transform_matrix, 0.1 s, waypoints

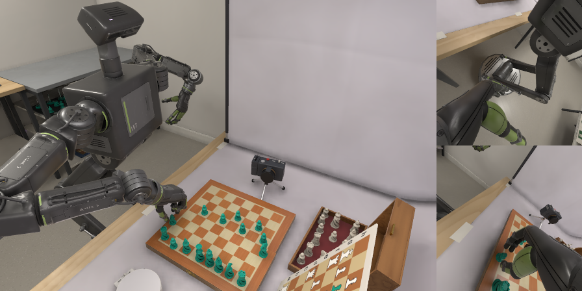R 308 -214 818, 1 0 -100, 26 97 1, 25, tips 15 27 125, 24 66 126, 7 67 126, -10 40 66, -21 39 60. L -16 346 856, -85 -20 -48, -49 63 60, 96, tips 15 12 123, 21 -106 124, 4 -106 125, -13 -107 122, -28 -104 102. Base. Camera 659 -722 1453, -30 78 -55, 94 34 -1
right matrix: -0.965 0.261 0.012 0.308 0.261 0.965 0.005 -0.214 -0.010 0.008 -1.000 0.818; gripper: 0.025; thumb: 0.015 0.027 0.125; index: 0.024 0.066 0.126; middle: 0.007 0.067 0.126; ring: -0.010 0.040 0.066; little: -0.021 0.039 0.060
left matrix: -0.182 -0.490 -0.852 -0.016 -0.748 0.631 -0.204 0.346 0.638 0.601 -0.482 0.856; gripper: 0.096; thumb: 0.015 0.012 0.123; index: 0.021 -0.106 0.124; middle: 0.004 -0.106 0.125; ring: -0.013 -0.107 0.122; little: -0.028 -0.104 0.102
base: 0.000 0.000 0.000

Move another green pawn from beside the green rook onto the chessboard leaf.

right matrix: -0.965 0.261 0.013 0.309 0.261 0.965 0.005 -0.215 -0.011 0.008 -1.000 0.797; gripper: 0.024; ring: -0.010 0.041 0.065; little: -0.021 0.039 0.059
left matrix: -0.181 -0.490 -0.853 -0.016 -0.757 0.623 -0.197 0.346 0.628 0.610 -0.483 0.856
